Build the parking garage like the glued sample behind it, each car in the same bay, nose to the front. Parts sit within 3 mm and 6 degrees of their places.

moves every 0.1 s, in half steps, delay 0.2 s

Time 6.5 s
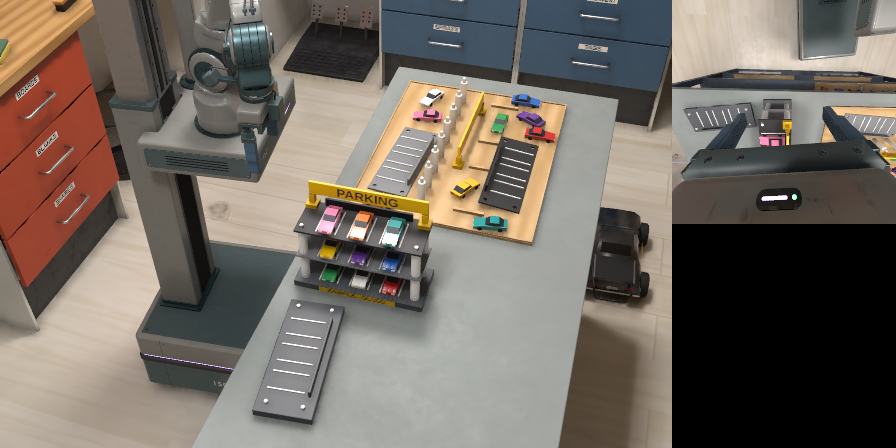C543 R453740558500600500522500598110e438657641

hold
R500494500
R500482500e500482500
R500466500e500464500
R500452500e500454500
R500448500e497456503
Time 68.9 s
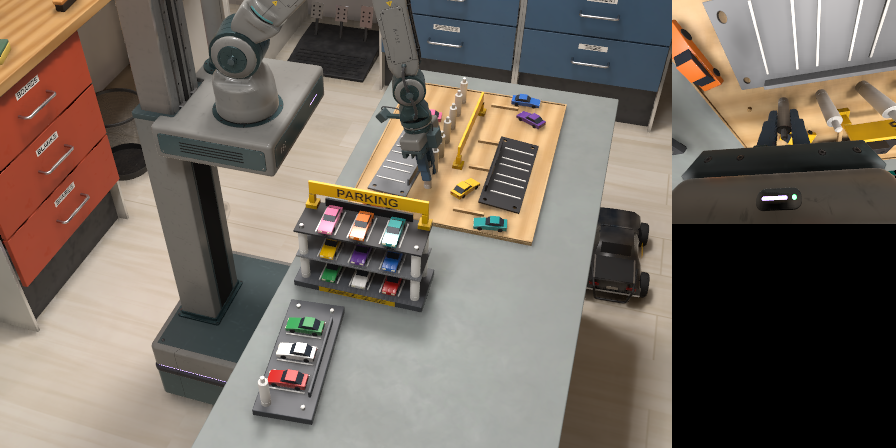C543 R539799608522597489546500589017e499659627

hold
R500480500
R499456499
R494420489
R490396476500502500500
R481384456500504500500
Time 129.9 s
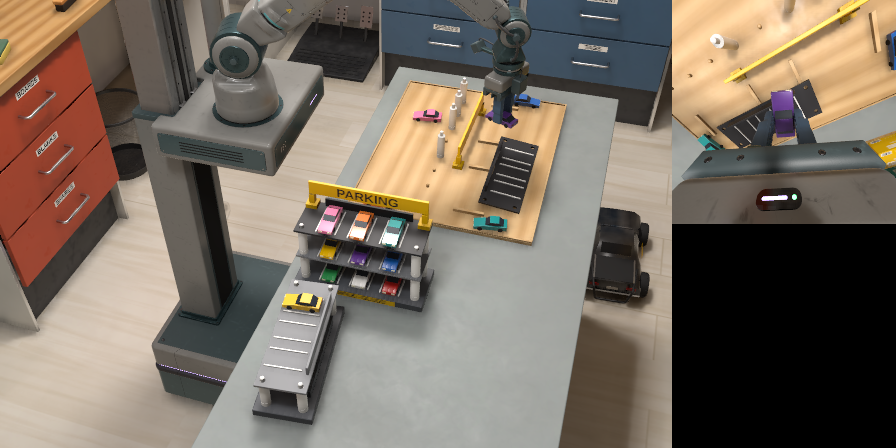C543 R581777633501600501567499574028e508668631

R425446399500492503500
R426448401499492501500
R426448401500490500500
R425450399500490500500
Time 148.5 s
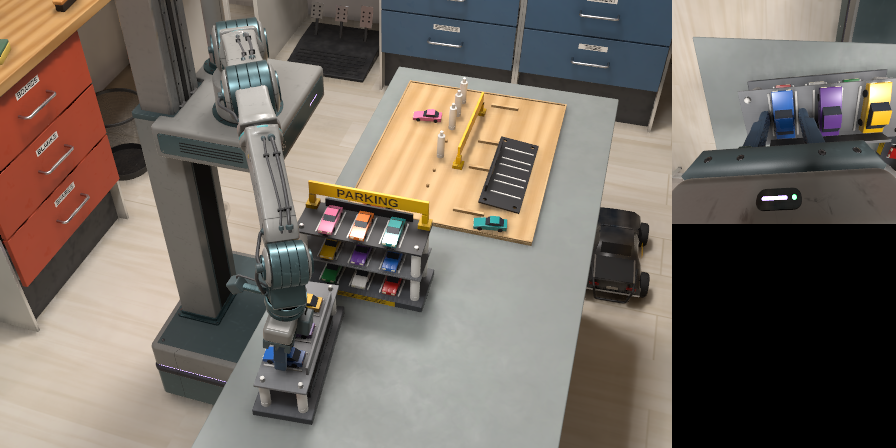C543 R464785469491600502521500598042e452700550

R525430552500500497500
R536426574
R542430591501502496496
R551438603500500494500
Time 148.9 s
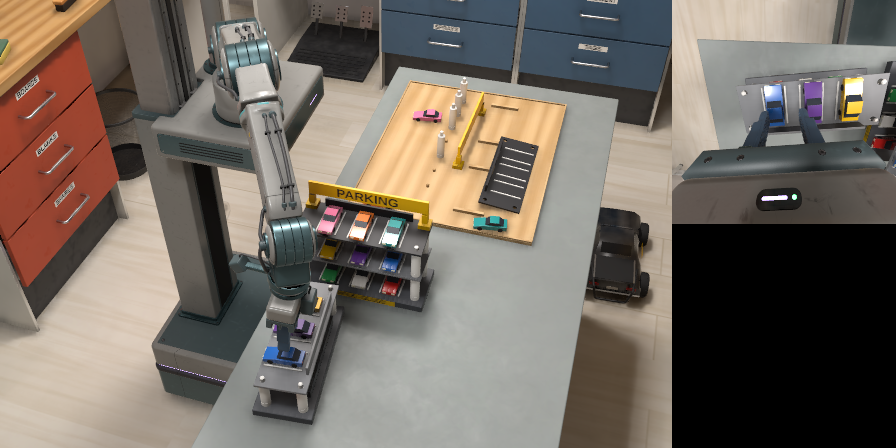C543 R467774474492600501521501598042e452688555

R554442608500500494496
R554446614500500494500
R555450615500500494500
R557454614500500494500
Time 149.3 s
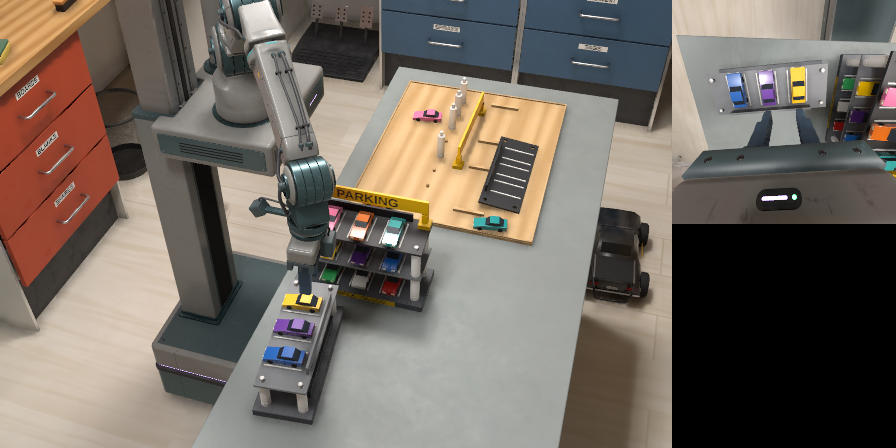C543 R477761494495600500521501598034e454666570

R558458615501500496500e497440578
R558462615501500496500
R558468618500500494500
R560474619500502494500
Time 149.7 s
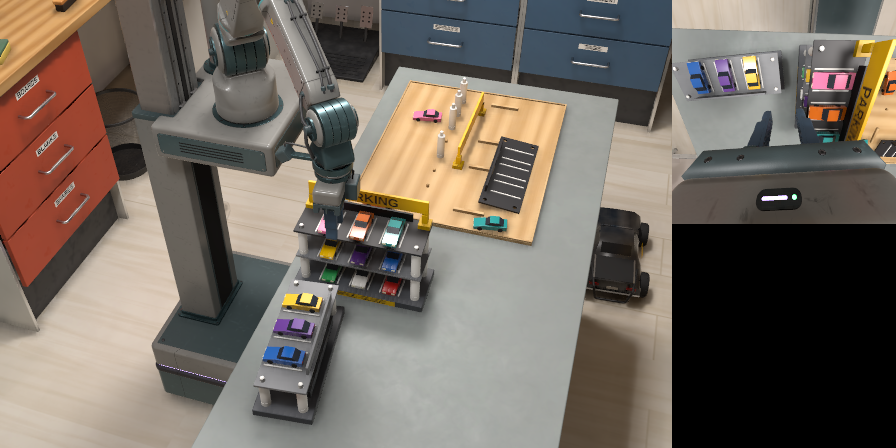C543 R489752518499600500521501598034e454651587

R561480621500500494500
R560488619500500494500
R558496621500500494500
R558504621500500494500
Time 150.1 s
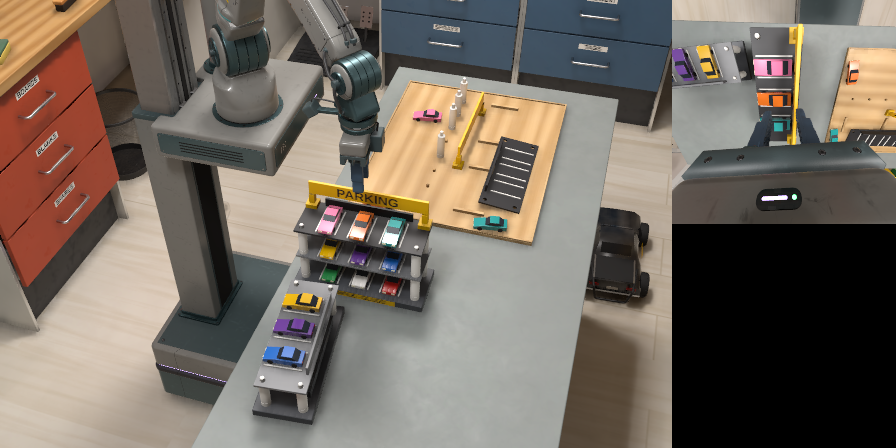C543 R502746543503600499522501598034e454642603

R561510621500500494500
R560516619500500494500
R560522619500500494500
R558530618500500494500
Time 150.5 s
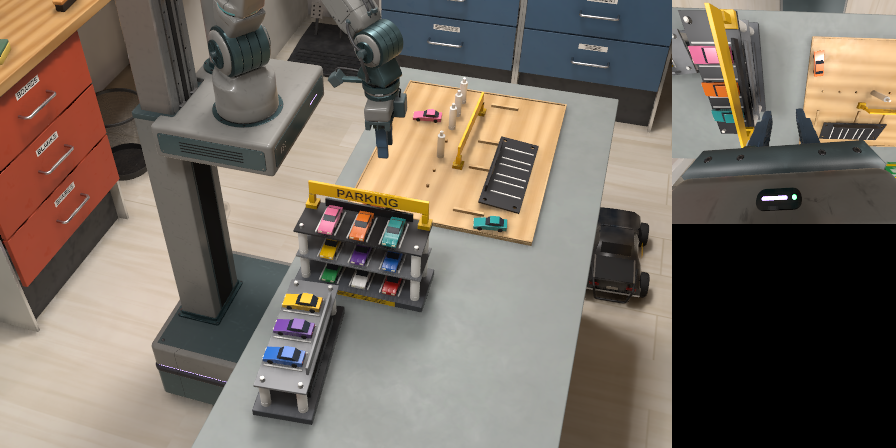C543 R514746568507600498522501598034e454638615

R558536615500500494500
R557540614500500494500
R557544614500500494500
R557548614500500494500
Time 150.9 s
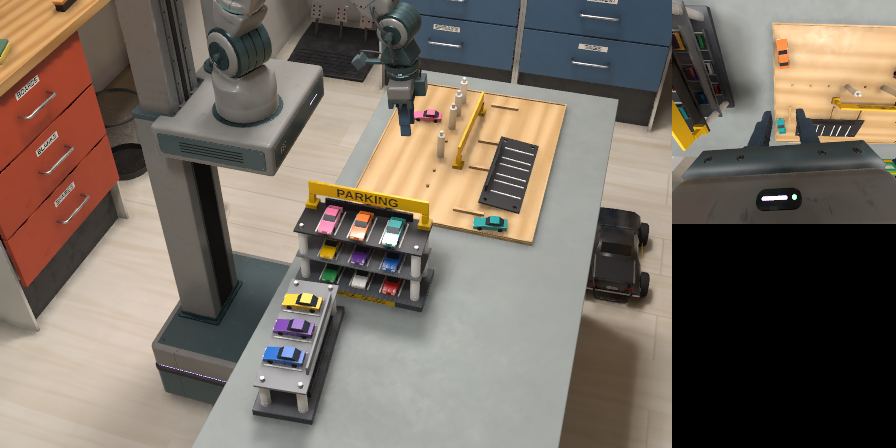C543 R526752592510599497522500598034e458638621

R557552611500500494500
R554556608500500494500
R550560601500498494500
R542568586500500494500
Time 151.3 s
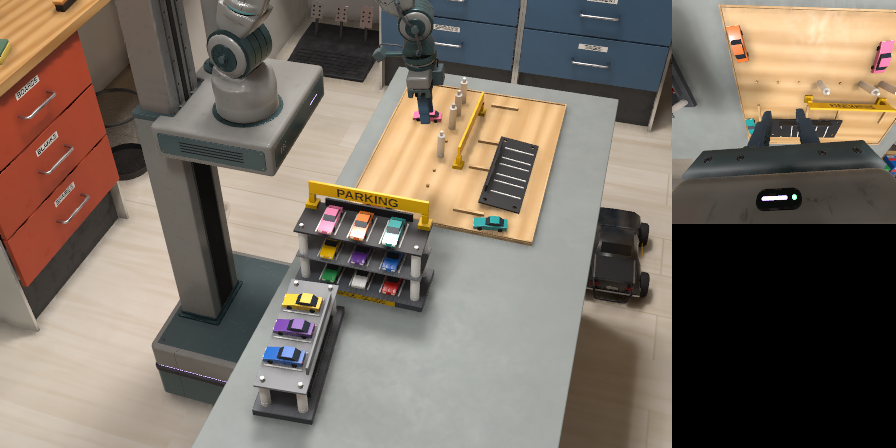C543 R538762616514599497522500597034e469641624

R533572569
R522564544500500497500
R512548520
R501528504
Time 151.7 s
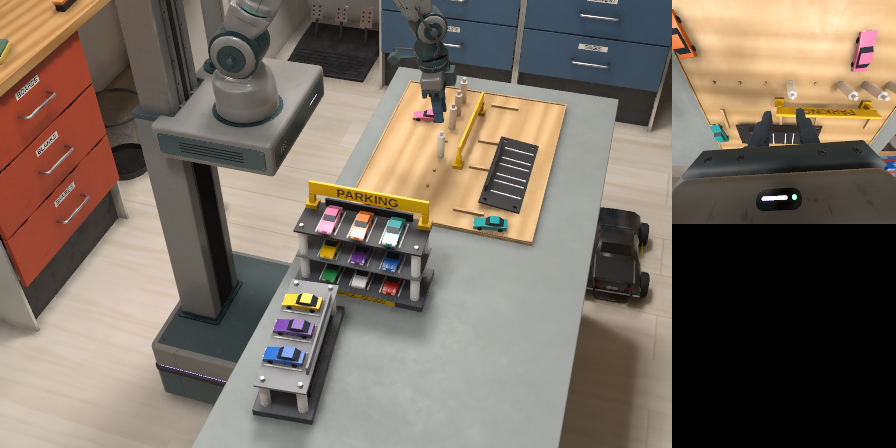C543 R548776634517599497522499597034e485648631

R500514500
hold
hold
hold
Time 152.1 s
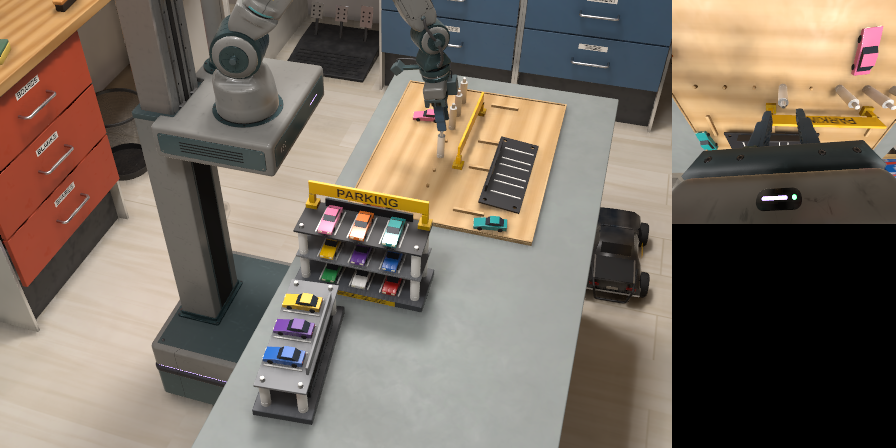C543 R549783637517598497522499598034e491652634

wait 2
R499520499
R497542497
R499560499
R500560500499498499500
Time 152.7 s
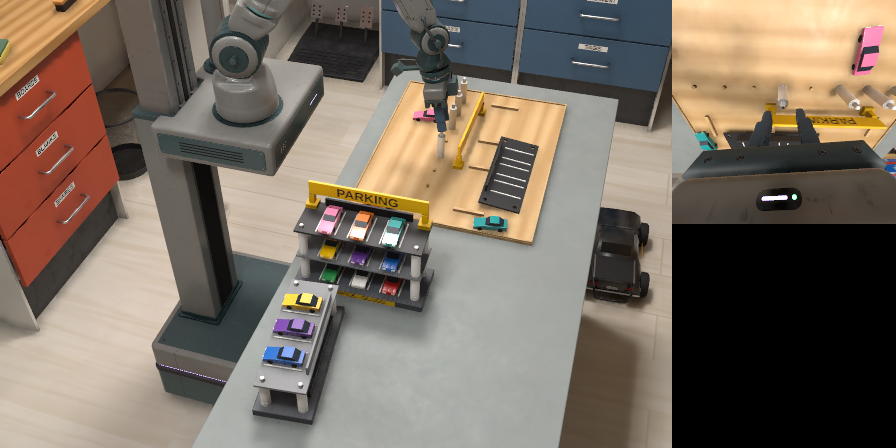C543 R549784637518598497522499598034e492652634

R500546500
R497530500
R499516499
R500508500
